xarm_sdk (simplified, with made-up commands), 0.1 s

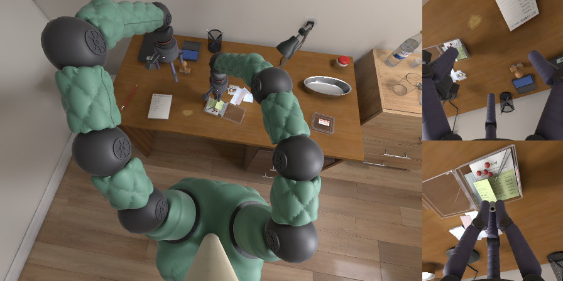R 607 72 72, 0 -1 -100, -2 100 -1, 11. L 586 269 257, 0 0 -100, 0 100 0, 102. Camera 33 12 947, 36 6 -93, 16 -99 0
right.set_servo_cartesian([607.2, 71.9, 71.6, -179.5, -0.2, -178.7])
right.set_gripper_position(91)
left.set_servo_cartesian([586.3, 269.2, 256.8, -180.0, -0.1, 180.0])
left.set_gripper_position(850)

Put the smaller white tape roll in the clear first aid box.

right.set_servo_cartesian([612.8, 101.2, 70.7, -179.9, 0.0, -178.7])
right.set_gripper_position(74)
left.set_servo_cartesian([586.3, 269.0, 256.9, -180.0, -0.1, 180.0])
